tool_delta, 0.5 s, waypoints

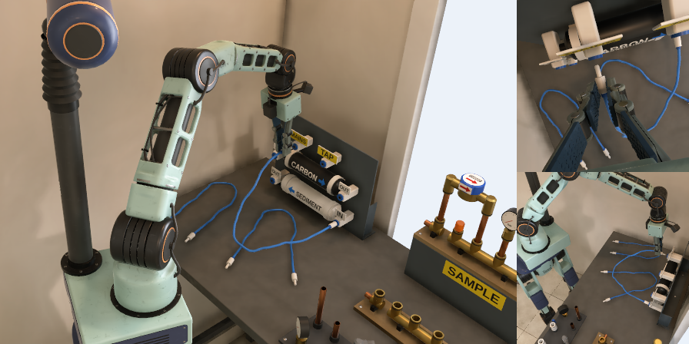R 131 987 1572, 13 99 11, 68 0 -74, 12. Base. Camera 1226, 4 56 82, 100 -6 0

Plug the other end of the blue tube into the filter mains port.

R525503502500503500488 B500500500
